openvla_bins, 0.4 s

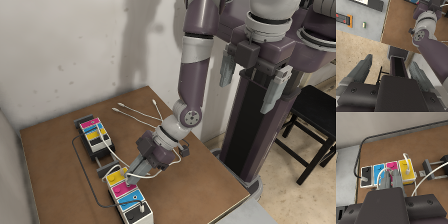R -95 170 611, -64 75 14, -53 -57 63, 9. L 157 -40 472, -2 73 68, -62 -54 57, 94. Camera 662, 1 -73 -68

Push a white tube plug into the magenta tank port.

129 133 135 128 128 128 0 128 128 128 128 128 128 255
